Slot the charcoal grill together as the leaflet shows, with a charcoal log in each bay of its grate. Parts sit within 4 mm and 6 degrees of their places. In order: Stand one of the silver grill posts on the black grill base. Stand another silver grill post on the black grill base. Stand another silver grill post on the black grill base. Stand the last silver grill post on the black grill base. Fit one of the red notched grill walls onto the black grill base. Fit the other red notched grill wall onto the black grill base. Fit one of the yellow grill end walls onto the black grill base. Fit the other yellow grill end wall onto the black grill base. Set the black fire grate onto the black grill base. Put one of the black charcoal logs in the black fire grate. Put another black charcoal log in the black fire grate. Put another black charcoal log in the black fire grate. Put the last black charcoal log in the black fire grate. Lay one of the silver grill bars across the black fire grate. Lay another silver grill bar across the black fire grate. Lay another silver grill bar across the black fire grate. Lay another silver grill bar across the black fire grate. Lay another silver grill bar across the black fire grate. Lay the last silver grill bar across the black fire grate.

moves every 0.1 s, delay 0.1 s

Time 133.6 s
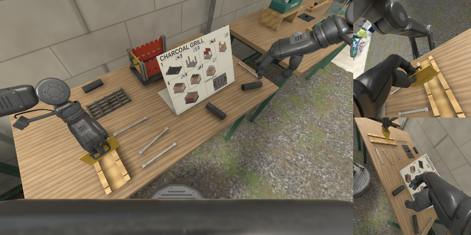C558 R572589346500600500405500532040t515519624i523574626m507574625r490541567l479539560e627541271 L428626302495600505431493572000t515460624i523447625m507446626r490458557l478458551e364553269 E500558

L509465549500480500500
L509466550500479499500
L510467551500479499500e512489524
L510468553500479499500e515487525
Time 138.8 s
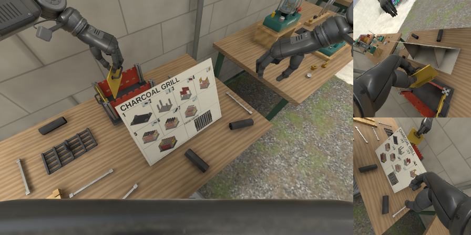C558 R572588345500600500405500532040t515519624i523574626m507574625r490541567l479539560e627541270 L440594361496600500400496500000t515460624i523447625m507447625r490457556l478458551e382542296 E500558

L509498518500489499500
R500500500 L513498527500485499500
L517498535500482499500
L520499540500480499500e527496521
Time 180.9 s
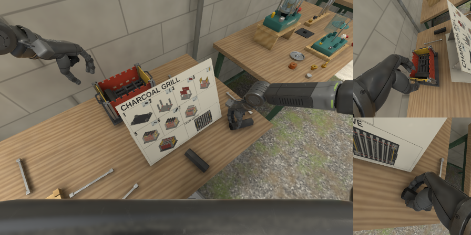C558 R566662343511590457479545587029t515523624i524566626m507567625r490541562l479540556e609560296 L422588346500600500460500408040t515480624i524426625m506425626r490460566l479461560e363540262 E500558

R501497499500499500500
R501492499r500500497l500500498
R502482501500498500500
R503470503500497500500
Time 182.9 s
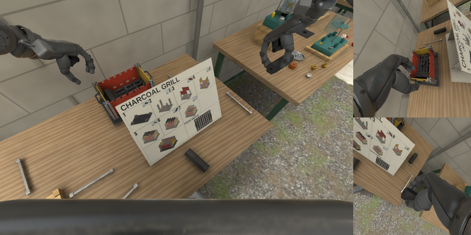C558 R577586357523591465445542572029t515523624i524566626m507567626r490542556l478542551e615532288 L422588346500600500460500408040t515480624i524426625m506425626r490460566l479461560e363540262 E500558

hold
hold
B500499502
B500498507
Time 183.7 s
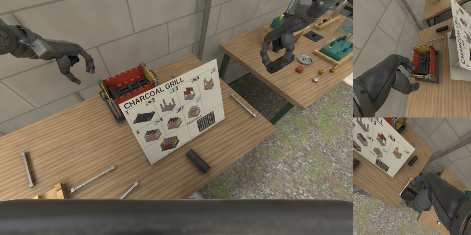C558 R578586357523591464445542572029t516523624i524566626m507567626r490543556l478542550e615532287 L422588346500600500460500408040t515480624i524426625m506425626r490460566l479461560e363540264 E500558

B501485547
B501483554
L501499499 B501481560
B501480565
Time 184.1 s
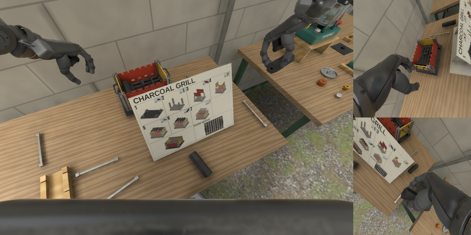C558 R578586357523591464445542572029t516523624i524566626m507567626r490543556l478542550e615532286 L422588346500600500460500408040t515480624i524426625m506425626r490460566l479461560e362540265 E500558

B501479570
B501478575
B502476578
B502475580
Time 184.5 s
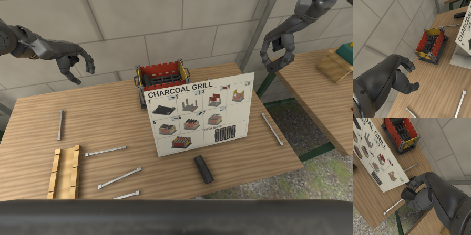C558 R578586358523591464445542572029t516523624i524566626m507567626r490543556l478542550e615532285 L422588346500600500460500408040t515480624i524426625m506425626r490460566l479461560e362540266 E500558

B502475582
B502475584
B502474584
B502475582
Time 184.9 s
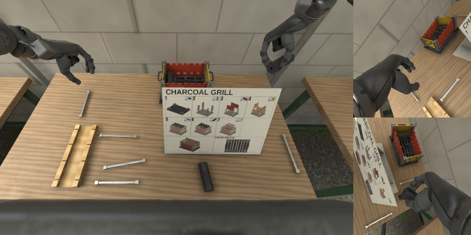C558 R578586358523591464445542572029t516523624i524566626m507567626r490543556l478542550e615532285 L422588346500600500460500408040t515480624i524426625m506425626r490460566l479461560e362540267 E500558

B501475580
B501477576
B501477574
B502479570
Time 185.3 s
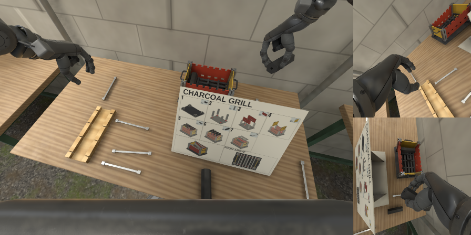C558 R578586358523591464445542572029t516523624i524566626m507567626r490543556l478542550e614532285 L422588346500600500460500408040t515480624i524426625m506425626r490460566l479461560e362540266 E500558

B501480565
B501482558
B501484552
B501486546
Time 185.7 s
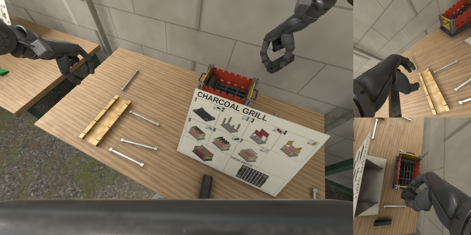C558 R578586357523591464445542572029t516523624i524566626m507567626r490543556l478542550e614532286 L422588346500600500460500408040t515480624i524426625m506425626r490460566l479461560e362540265 E500558

B500488539
B500491531
B500493522
B500496514
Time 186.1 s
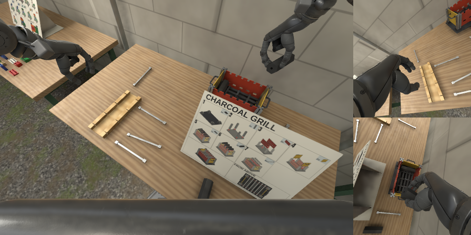C558 R577586358523591464445542572029t516523624i524566626m507567626r490543556l478542550e614532288 L422588346500600500460500408040t515480624i524426625m506425626r490460566l479461560e362540263 E500558

hold
hold
hold
hold
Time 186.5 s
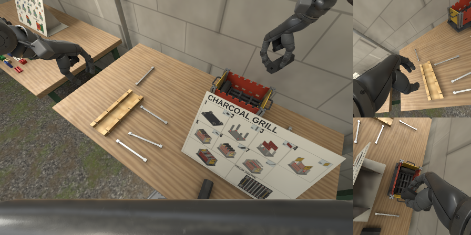C558 R578586357523591464445542572029t516523624i524566626m507567626r490543556l478542550e614532289 L422588346500600500460500408040t515480624i524426625m506425626r490460566l479461560e362540262 E500558

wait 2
R500500499
R499503500500499500500
R498512500500496500500
R498523501500492501500
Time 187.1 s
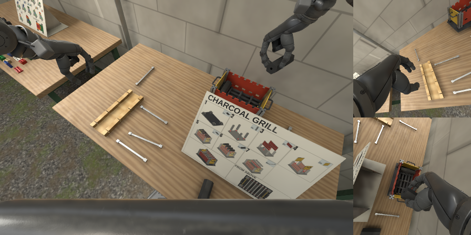C558 R577586358523591464445542572029t516523624i524566626m507567626r490543556l478542550e614532289 L422588346500600500460500408040t515480624i524426625m506425626r490460566l479461560e362540262 E500558

R500537500500489501500
R501547499500487501500
R503554497501487501500e501521503
R503554496501488502500e500519503
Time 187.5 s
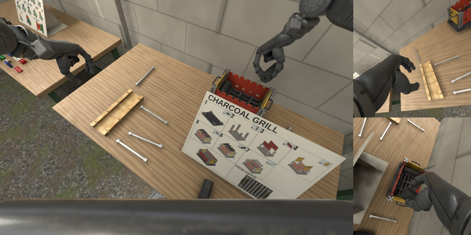C558 R577600358527591467435542563029t516523624i524566626m507567626r490543556l478542550e614539291 L422588346500600500460500408040t515480624i524426625m506425626r490460566l479461560e363540262 E500558

R504550494500491501500
R504543494500493501500
R504533496
R503524497
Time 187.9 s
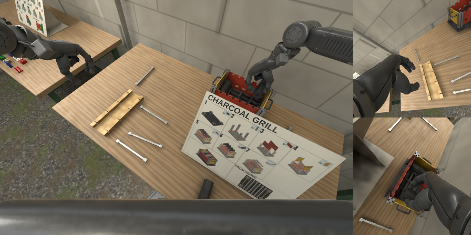C558 R579620357530591471426541554029t516523624i524566626m507567626r490543556l478542550e614546292 L422588346500600500460500408040t515480624i524426625m506425626r490460566l479461560e362540262 E500558

R501514497
R500506498
hold
Rt502517496i498490497m499490496
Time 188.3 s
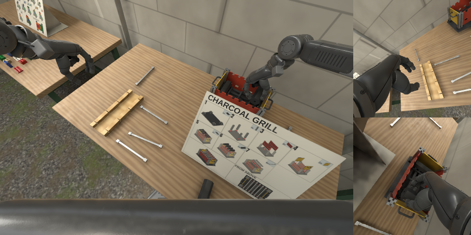C558 R579628356529591472426541553029t516523624i524566626m507567626r490543556l478542550e614550292 L422588346500600500460500408040t515480624i524426625m506425626r490460566l479461560e362540262 E500558

hold
hold
hold
R500499499501500499500
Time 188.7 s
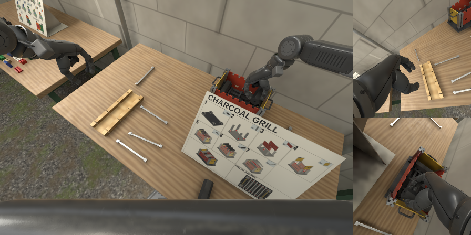C558 R580628356529591472426540553029t516522624i523566626m506566625r490543556l478542550e614550292 L422588346500600500460500408040t515480624i524426625m506425626r490460566l479461560e363540262 E500558

R500500499
R500504498501500498500
R500510498501500498500
R501518497501500498500
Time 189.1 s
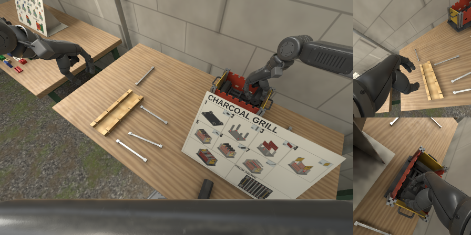C558 R580628356531591472426541554029t516522624i523566626m506566625r490543556l478542550e614550292 L422588346500600500460500408040t515480624i524426625m506425626r490460566l479461560e363540262 E500558

R502523497
R503525496
R503522496e498507502
R503516497
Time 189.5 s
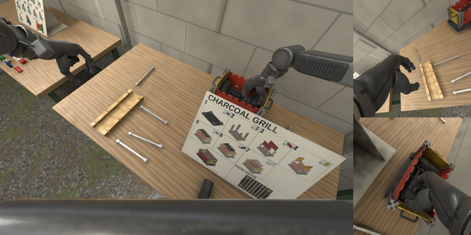C558 R580637355532591473427542554029t516522624i523566626m506566625r490543556l478542550e613553292 L422588346500600500460500408040t515480624i524426625m506425626r490460566l479461560e363540262 E500558

R502510498
R501505498
hold
hold
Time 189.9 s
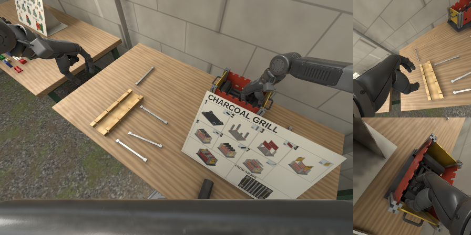C558 R581642355532591473427542554029t516522624i523566626m506566625r490543556l478542550e613555293 L422588346500600500460500408040t515480624i524426625m506425626r490460566l479461560e362540262 E500558

hold
R500499499t500509499i500495499m500496499
Rt501500500i500499500m500499500
Rt500499500i500501500m500501500
Rt500499500i500502500m500502500
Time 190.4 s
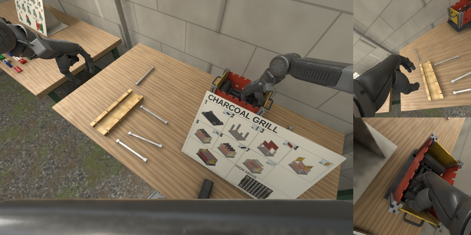C558 R581642355532591473427542554030t516521625i524566626m506567626r490543556l478542550e613555293 L422588346500600500460500408040t515480624i524426625m506425626r490460566l479461560e363540262 E500558

Rt500499500i500503500m500502500
Rm500502500
Rt499500500i500504500m500503500r500499504l500499503
Rt499502500
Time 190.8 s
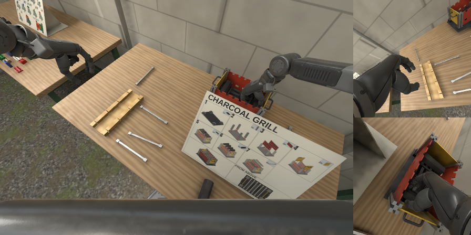C558 R581642355532591473427542554034t516520625i524569626m506569626r490543556l478542550e613555293 L422588346500600500460500408040t515480624i524426625m506425626r490460566l479461560e363540262 E500558

Rr500498507l501498506
R500498500r500499504l500499503
R499496500
R498492501i500499500r500500502l500500502
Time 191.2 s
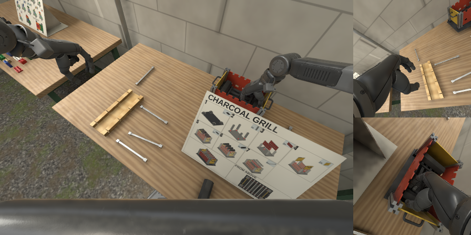C558 R581642355532591473427542554036t515521625i524572626m506571626r490541562l478540556e613555293 L422588346500600500460500408040t515480624i524426625m506425626r490460566l479461560e363540262 E500558

R496487502r500500502
R494482504r500500502
R493480505r500500502l501500502
R493481505
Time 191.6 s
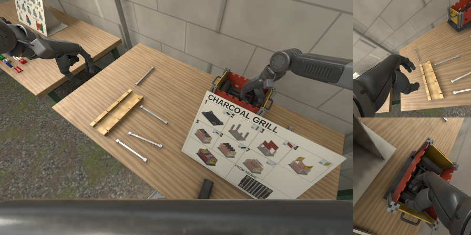C558 R580638356532591473427542554035t515522625i524571626m506571626r490541564l478540557e612553293 L422588346500600500460500408040t515480624i524426625m506425626r490460566l479461560e363540262 E500558

R495485503
R497491501l500499501
R500495500
hold
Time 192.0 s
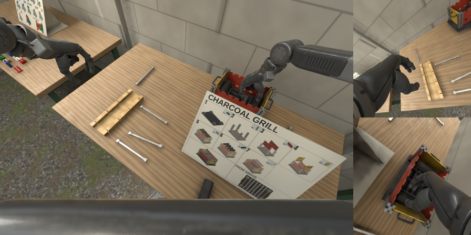C558 R578632358532591473427542554035t515522625i524571626m506571626r490540566l479539559e612551294 L422588346500600500460500408040t515480624i524426625m506425626r490460566l479461560e363540262 E500558

hold
R500499499
hold
R500498499t500499500i500502500m500502500
R500493499500501500500t500493500i500508500m500508500
R501486498t500487500i500513500m500513500
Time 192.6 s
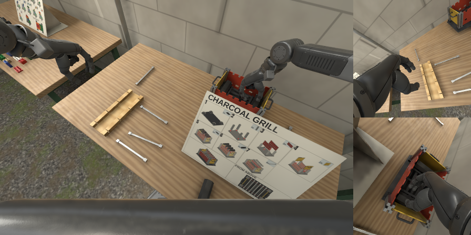C558 R577632358532591473427542554035t515521625i524571626m506572626r490540566l478539560e612551294 L422588346500600500460500408040t515480624i524426625m506425626r490460566l479461560e363540262 E500558

R503479496500504500500t500486500i500514500m500514500
R506475494500507500500e508485492
R510478491500512500500
R513485488500516500500
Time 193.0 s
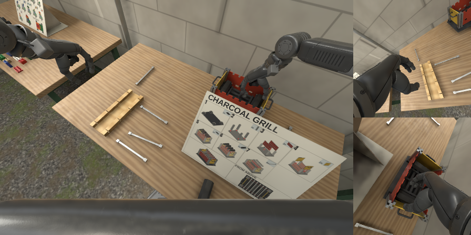C558 R579624356530591471431542559065t515507625i524587626m506587626r490540566l478539560e615546291 L422588346500600500460500408040t515480624i524426625m506425626r490460566l479461560e363540262 E500558

R516493486500519500500
R517495485500520500500
R518496485500520500500
R517496485500521499500
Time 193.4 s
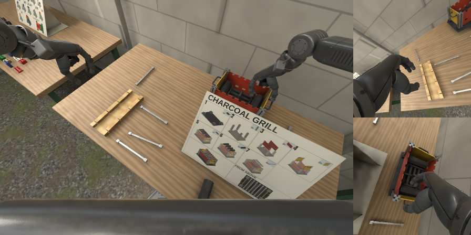C558 R584621352523591465446542573067t515506625i524588626m506588626r490540566l478539560e619545285 L422588346500600500460500408040t515480624i524426625m506425626r490460566l479461560e363540262 E500558

R517497485500521499500
R517497484500521500500
R517497484500521500500
R517497484499521500500
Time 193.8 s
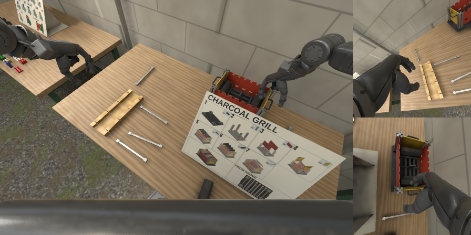C558 R590620346513591460469542585067t515506625i524588626m506588626r490540566l478539560e624545277 L422588346500600500460500408040t515480624i524426625m506425626r490460566l479461560e362540262 E500558

R517498484499521500500
R517499485500520500500e508498480
R517501485500520500500
R517502485500520500500
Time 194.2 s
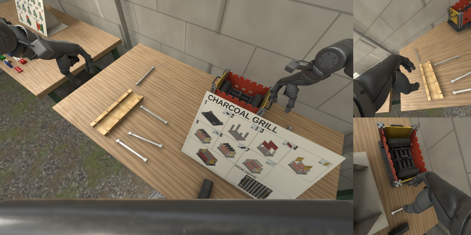C558 R596620340501591458494542590067t515506625i524588626m506588626r490540566l478539560e628545269 L422588346500600500460500408040t515480624i524426625m506425626r490460566l479461560e362540262 E500558

R517504484499521500500
R517504484499521499500
R517504485499521499500
R517505485500520500500
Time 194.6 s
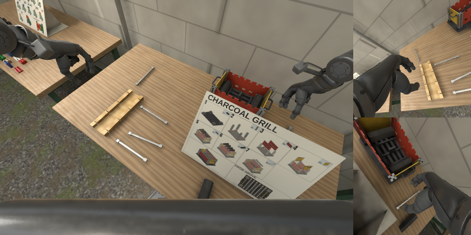C558 R603622334489590459520543588067t515506625i524588626m506588626r490540566l478539560e631546261 L422588346500600500460500408040t515480624i524426625m506425626r490460566l479461560e362540263 E500558

R516505485500520500500
R516505484500521500500
R516504484499521500500
R516505484499520500500
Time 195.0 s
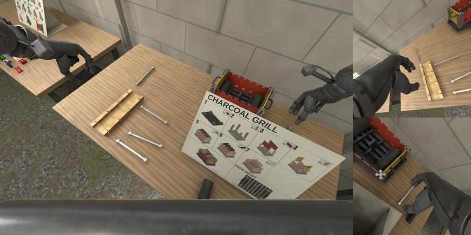C558 R609624328478590464544543579067t515506625i524588626m506588626r490540566l478539560e632548254 L422588346500600500460500408040t515480624i524426625m506425626r490460566l479461560e362540263 E500558

R516505484500520500500
R516505484500521500500
R516505484500521500500
R516505484499521500500
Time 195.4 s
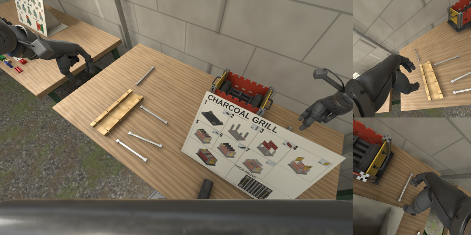C558 R615626322468590471564543563067t515506625i524588626m506588626r490540566l478539560e633550246 L422588346500600500460500408040t515480624i524426625m506425626r490460566l479461560e362540263 E500558

R516505484499521500500
R516506484499521500500
R515507485500520500500
R514508485500520500500
